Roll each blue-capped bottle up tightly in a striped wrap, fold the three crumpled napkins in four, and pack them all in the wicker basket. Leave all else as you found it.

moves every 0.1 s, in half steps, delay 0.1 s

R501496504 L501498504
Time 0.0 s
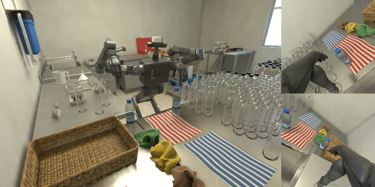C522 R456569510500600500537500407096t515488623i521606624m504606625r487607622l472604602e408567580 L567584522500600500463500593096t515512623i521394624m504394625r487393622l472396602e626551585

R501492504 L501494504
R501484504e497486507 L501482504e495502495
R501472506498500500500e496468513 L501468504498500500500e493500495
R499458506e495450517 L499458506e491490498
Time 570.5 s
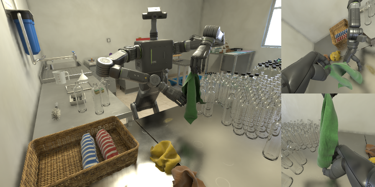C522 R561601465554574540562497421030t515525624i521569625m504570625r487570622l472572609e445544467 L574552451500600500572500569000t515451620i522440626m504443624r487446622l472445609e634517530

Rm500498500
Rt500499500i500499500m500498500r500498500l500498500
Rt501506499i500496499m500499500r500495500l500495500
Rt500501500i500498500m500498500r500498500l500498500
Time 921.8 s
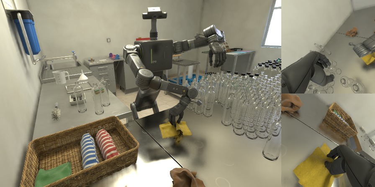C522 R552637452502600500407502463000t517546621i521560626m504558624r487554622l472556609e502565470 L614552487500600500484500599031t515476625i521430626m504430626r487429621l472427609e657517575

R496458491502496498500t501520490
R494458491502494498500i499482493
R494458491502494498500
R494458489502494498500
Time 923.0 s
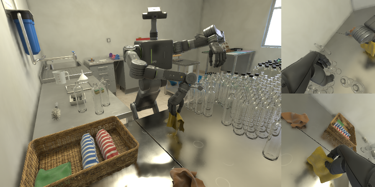C522 R550614444506600503414506449000t517547621i520561626m504558624r487553622l472555609e493548462 L614552487500600500484500599031t515476625i521430626m504430626r487429621l472427609e657517575

R491476487502492500500e489484496
R496480491
R497490495500498500500
hold
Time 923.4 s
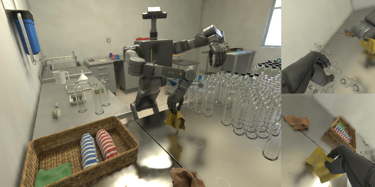C522 R549609441506600504416507446000t517547621i520561626m504558624r487553622l472555609e491544461 L614552487500600500484500599031t515476625i521430626m504430626r487429621l472427609e657516575

hold
hold
hold
hold
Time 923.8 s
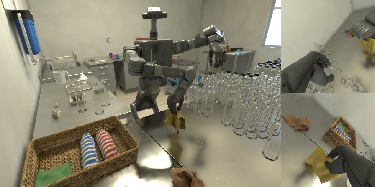C522 R549609441505600504417507445000t517547621i520561626m504558624r487553622l472555609e491544461 L614552487500600500484500599031t515476625i521430626m504430626r487429621l472427609e657517575

hold
hold
hold
hold
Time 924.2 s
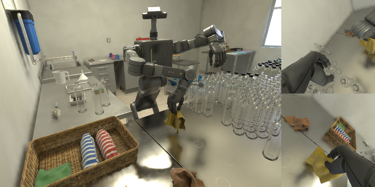C522 R549609441505600504417507445000t517547621i520561626m504558624r487553622l472555609e491544461 L614552487500600500484500599031t515476625i521430626m504430626r487429621l472427609e657517575

hold
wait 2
B502500505
B509499519
B518498537
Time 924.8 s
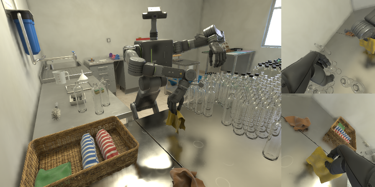C522 R549609441505600504417507445000t517547621i520561626m504558624r487553622l472555609e492544461 L615552488500600500484500599031t515476625i521430626m504430626r487429621l472427609e657517575

B524497549
L502502491500500500500 B524497550
R500500498 B519498540
B510499520
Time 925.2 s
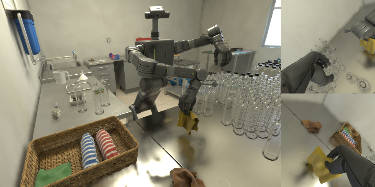C522 R568609437505600504424507435000t517547621i520561626m504558624r487553622l472555609e509544449 L627552491500600500471500596031t515476625i521430626m504430626r487429621l472427609e658517583

hold
hold
R495496503500500498500
hold
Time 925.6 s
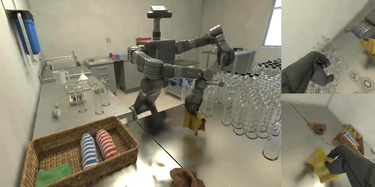C522 R574609437505600504427506432000t517547621i520561626m504558624r487553622l472555609e513544446 L631552493500600500468500595031t515476625i521430626m504430626r487429621l472427609e658516586

hold
hold
R498498500
hold
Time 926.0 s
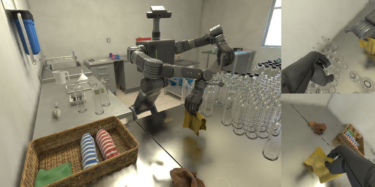C522 R574609436505600505427507432000t517547621i520561626m504558624r487553622l472555609e514544446 L631552492500600500468500595031t515476625i521430626m504430626r487429621l472427609e658517585

hold
hold
hold
R487494496500498500500e493482495
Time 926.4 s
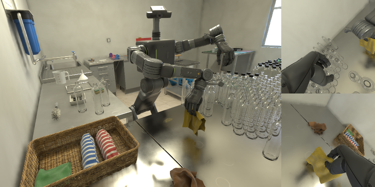C522 R574609436505600505427507432000t517547621i520561626m504558624r487553622l472555609e513544446 L631552492500600500468500595031t515476625i521430626m504430626r487429621l472427609e658517586

R474486491500496500500e480470490
R458476484498494500500e462466485
R447472482498490500500
R436468478498490502500
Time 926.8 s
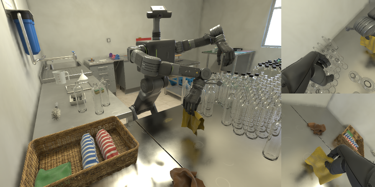C522 R570607434505600504428506431000t517547621i520561626m504558624r487553622l472555609e509539444 L631552492500600500468500595031t515476625i521430626m504430626r487429621l472427609e658517585

R429464473496490503500
R427464472496490503500
R427466474496492503500
R427468474497492505500e430474496
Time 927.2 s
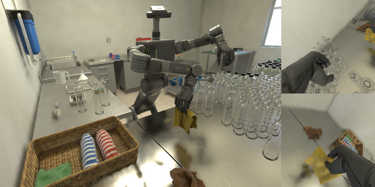C522 R556601429503600502434504425000t517547621i520561626m504558624r487553622l472555609e496535441 L631552492500600500468500595031t515476625i521430626m504430626r487429621l472427609e658517586

R425470472495494505500e433472499
R425472472495496505500
R425474472495496505500
R425478472497498505500
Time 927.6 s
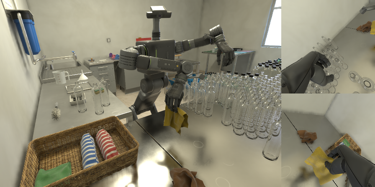C522 R542595423500600499437500422000t517547621i520561626m504558624r487553622l472555609e481530441 L631552492500600500468500595031t515476625i521430626m504430626r487429621l472427609e658517585

R425480472495500505500
R423482473495502507500
R423482475493502507500e442488516
R422484477493504507500
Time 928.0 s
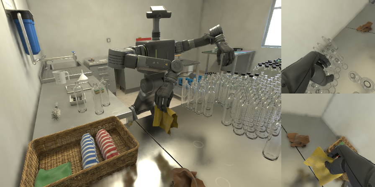C522 R527591417497600496437495422000t517547621i520561626m504558624r487553622l472555609e467528443 L630552492500600500468500595031t515476625i521430626m504430626r487429621l472427609e658517585

R422482477493504507500
R422486479494506509500
R422484477492508510500
R422486479492508510500
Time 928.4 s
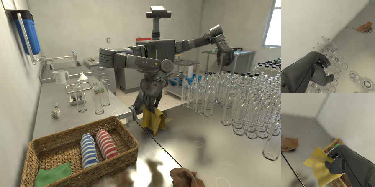C522 R511588412491599492436489424000t517547621i520561626m504558624r487553622l472555609e455527447 L630552492500600500468500595031t515476625i521430626m504430626r487429621l472427609e658517585

R422488479492508510500
R421490481492508510500
R421490481492508510500e453500528
R421490481492508510500
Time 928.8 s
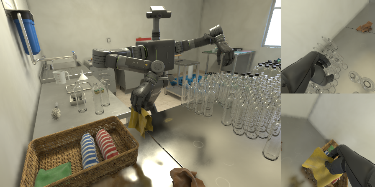C522 R495586407484598488433480429000t517547621i520561626m504558624r487553622l472555609e445529452 L630552492500600500468500595031t515476625i521430626m504430626r487429621l472427609e658517585

R423492481492510510500
R423494483492510510500
R421496483492508510500
R420498486492508510500
